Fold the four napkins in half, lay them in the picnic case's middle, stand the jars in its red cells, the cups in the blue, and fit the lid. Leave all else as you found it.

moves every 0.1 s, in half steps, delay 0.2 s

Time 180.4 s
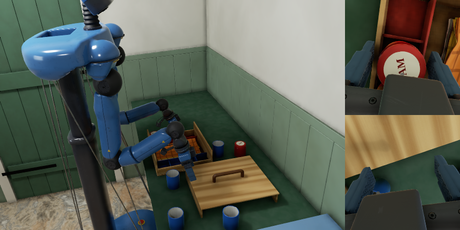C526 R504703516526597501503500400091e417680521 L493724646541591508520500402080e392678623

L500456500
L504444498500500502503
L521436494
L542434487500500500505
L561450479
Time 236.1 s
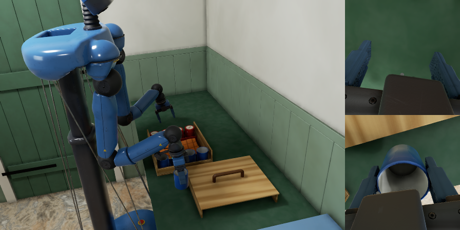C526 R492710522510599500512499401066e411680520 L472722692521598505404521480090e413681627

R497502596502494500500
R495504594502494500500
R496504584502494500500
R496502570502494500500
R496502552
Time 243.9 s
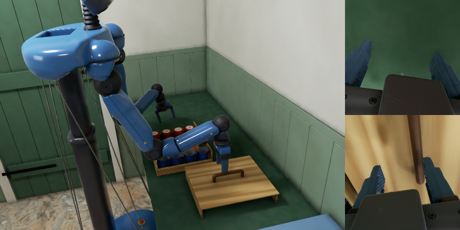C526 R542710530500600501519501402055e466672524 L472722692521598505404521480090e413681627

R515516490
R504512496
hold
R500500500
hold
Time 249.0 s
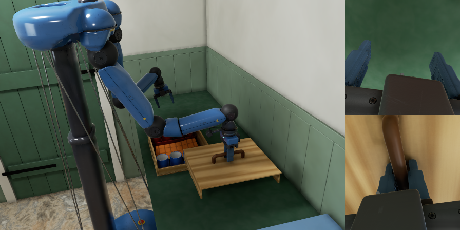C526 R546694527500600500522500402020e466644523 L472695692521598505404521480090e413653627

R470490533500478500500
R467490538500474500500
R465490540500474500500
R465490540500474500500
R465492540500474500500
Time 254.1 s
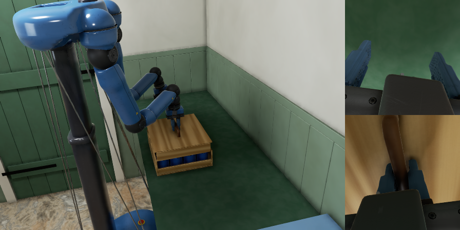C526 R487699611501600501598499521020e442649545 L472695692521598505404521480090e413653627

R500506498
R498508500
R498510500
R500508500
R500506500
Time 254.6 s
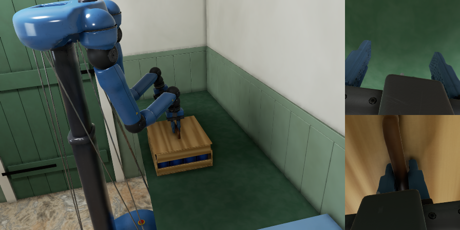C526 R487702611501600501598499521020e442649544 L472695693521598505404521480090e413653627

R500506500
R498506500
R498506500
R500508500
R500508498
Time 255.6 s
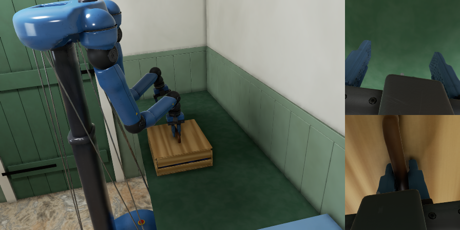C526 R487708611501600501598499521020e442649544 L472695692521598505404521480090e413653627

R500506500
R500506500
R500506500
R500496500
hold
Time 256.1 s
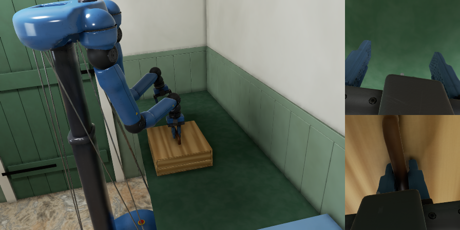C526 R487710611500600501598499521020e442649545 L472695692521598505404521480090e413653627

hold
hold
hold
hold
hold
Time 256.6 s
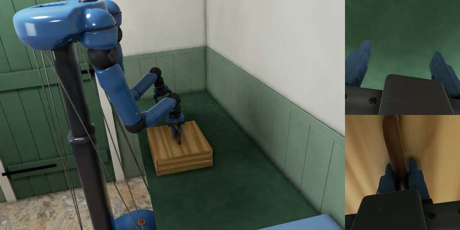C526 R487710611500600501598499521020e442649544 L472695693521598505404521480090e413653627

R498502500
R500508500
R500512500
R500518500
R500520500
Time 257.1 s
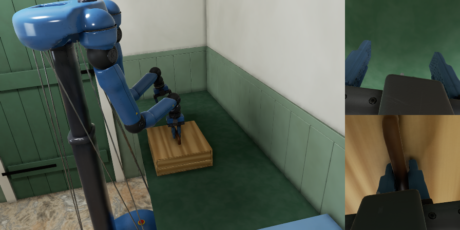C526 R487710611501600501598499521020e442649545 L472694692521598505404521480090e413653627

hold
R498522498
hold
hold
hold
hold
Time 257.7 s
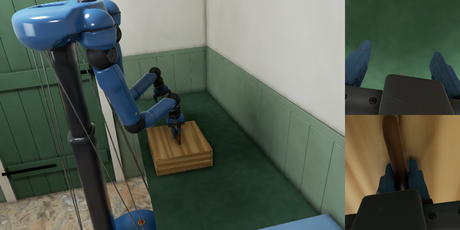C526 R487710611501600501598499521020e442649545 L472694692521598505404521480090e413653627

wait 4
R498518500
R498514498
R498510498
R498510498498500502540
R498510500498500502540
R498510500498500502540
R498510500498500502540
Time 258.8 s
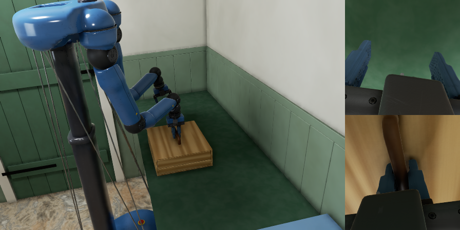C526 R487710611501600501598499521020e442649544 L472695692521598505404521480090e413653627

R498510500498500502540
R502502500500500500537
hold
hold
hold
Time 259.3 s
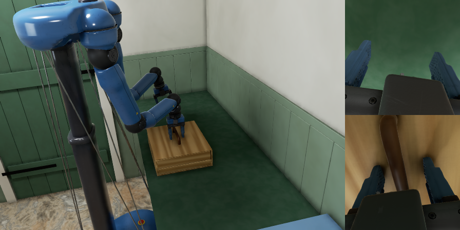C526 R487711611500600500598500521060e442649545 L472695693521598505404521480090e413653627

hold
hold
hold
hold
hold
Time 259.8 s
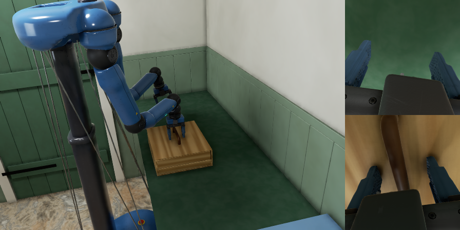C526 R487711611500600500598500521070e442649545 L472695692521598505404521480090e413653627

R498490500
R498478500
R500466500
R500454498
R501442494
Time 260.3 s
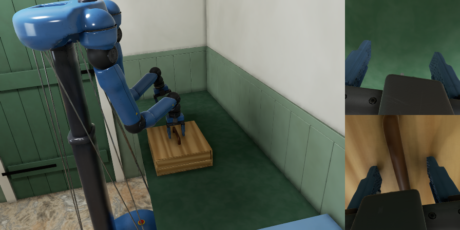C526 R487707611501600501598499521070e442649544 L472695692521598505404521480090e413653627

R504436486
R508442469
R510454449
R512470437
R512480431500502500500
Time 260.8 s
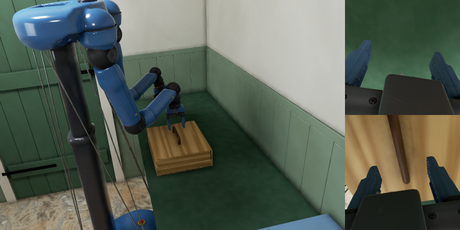C526 R488692606501600501598499521070e442649543 L472695693521598505404521480090e413653627

R514486429500506500500
R514490429498508500500
R512492429498510500500
R512492429498514500500
R515494427500516500500
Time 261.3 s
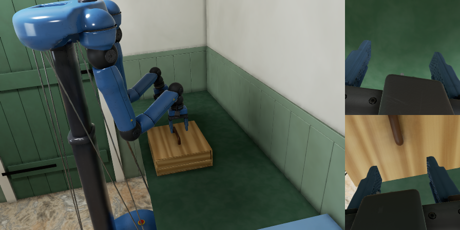C526 R492687585501600501599499515070e437652531 L472695692521598505404521480090e413653627

R515494427500518500500
R513496427498520500500
R512498429498520500500
R512498429500522500500
R512498431500524500500
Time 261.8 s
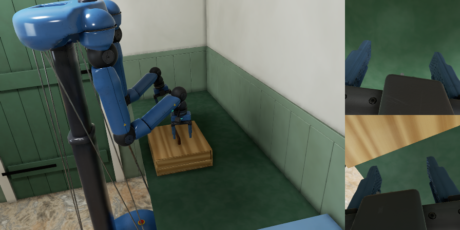C526 R496686567501600501600499499070e433653525 L472695692521598505404521480090e413653627

R511500439498520500500
R510500449498516500500
R506500462500514500500
R503500474500510500500
R502500486
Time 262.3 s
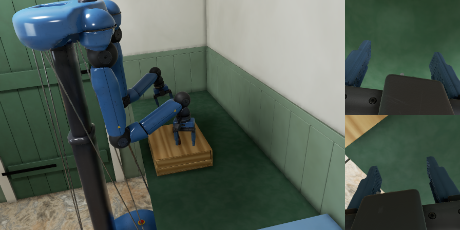C526 R499686550500600501598500479070e428653522 L472695692521598505404521480090e413653627

hold
hold
hold
hold
hold
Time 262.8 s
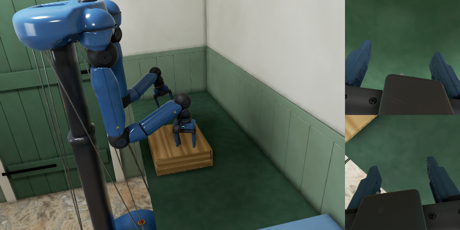C526 R499686548500600501597500478070e428653521 L472695692521598505404521480090e413653627

hold
hold
hold
hold
hold
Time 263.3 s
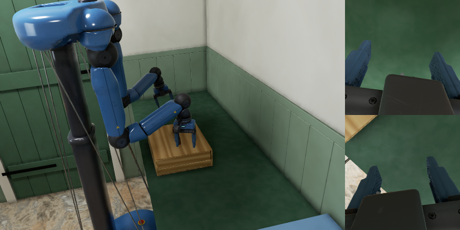C526 R499686548500600501597500478070e428653521 L472695692521598505404521480090e413653627

done
